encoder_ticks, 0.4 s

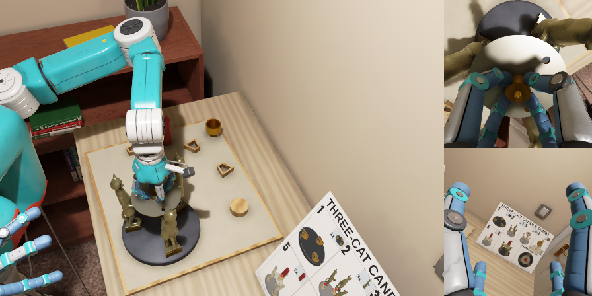R joints 60 68 -2 137 -109 62 -32, 404 -172 483, 74 67 -7, 63 -73 -25, 126, tips 0 -73 123, 72 0 123, 0 72 123, -72 0 123. L joints 93 59 -73 113 -77 89 21, 412 178 180, 1 -1 -100, 61 -79 1, 22, tips 0 18 123, 17 0 122, 0 -18 123, -18 0 122. Torso joints 434. Base. Camera 674 -409 1024, -12 66 -74, 98 21 2
2735,2824,2025,3602,812,2754,1680,126,0,-73,123,72,0,123,0,72,123,-72,0,123,3109,2718,1212,3331,1169,3057,2286,22,0,18,123,17,0,122,0,-18,123,-18,0,122,434,0,0,2048

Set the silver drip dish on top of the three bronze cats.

2734,2824,2026,3602,812,2754,1680,126,0,-73,123,72,0,123,0,72,123,-72,0,123,3102,2716,1208,3334,1160,3050,2289,7,0,0,114,-4,0,111,0,6,109,4,0,110,434,0,0,2048
